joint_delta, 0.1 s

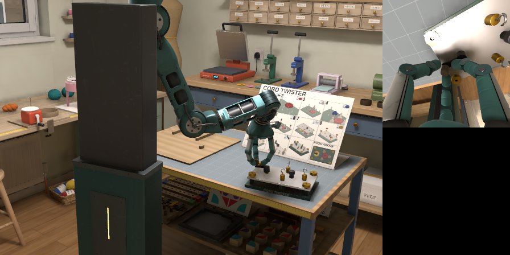R joints 56 17 94 40 -104 106, 355 -287 80, -2 0 -100, -86 -51 2, 24, tips 0 -20 152, 17 10 152, -18 11 152. Torso joints 797. Base. Camera -1104 -643 651, 88 37 -29, 40 -92 2

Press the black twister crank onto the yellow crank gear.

R501502512505490508501t500500500i500500500m501500500 B500500500
